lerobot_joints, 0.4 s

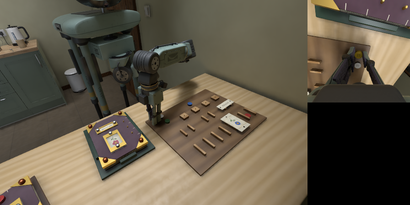R joints -49 104 69 120 -113 -100 10, 599 -93 893, 0 0 -100, -100 -9 0, 20. Torso joints 543. Base. Camera 1003 -375 1324, -66 48 -58, 64 76 -10
{"j1.pos": -49.0, "j2.pos": 104.2, "j3.pos": 69.4, "j4.pos": 119.6, "j5.pos": -113.0, "j6.pos": -100.1, "j7.pos": 9.8, "grip.pos": 16, "t1.pos": 543.3, "forward.pos": 0.0, "left.pos": 0.0, "turn_left.pos": 0.0}

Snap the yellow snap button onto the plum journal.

{"j1.pos": -43.2, "j2.pos": 108.6, "j3.pos": 66.7, "j4.pos": 115.6, "j5.pos": -117.5, "j6.pos": -101.6, "j7.pos": 6.7, "grip.pos": 0, "t1.pos": 544.0, "forward.pos": 0.2, "left.pos": 0.0, "turn_left.pos": 0.0}
